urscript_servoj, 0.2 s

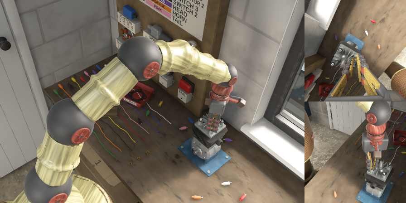R joints 36 27 26 77 1 50 -129, 568 -379 257, 1 1 -100, -100 -5 -1, 12. Torso joints 334. Base. Camera -320 -410 1306, 65 21 -73, 32 -95 2
servoj([0.6222, 0.4672, 0.4476, 1.3427, 0.0192, 0.8724, -2.2571])
rq_move(233)
set_torso([0.334])
set_base([0.000, 0.000, 0.0000])

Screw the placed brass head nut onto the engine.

servoj([0.6208, 0.4663, 0.4479, 1.3440, 0.0097, 0.8755, -1.7436])
rq_move(242)
set_base([0.000, 0.000, -0.0001])
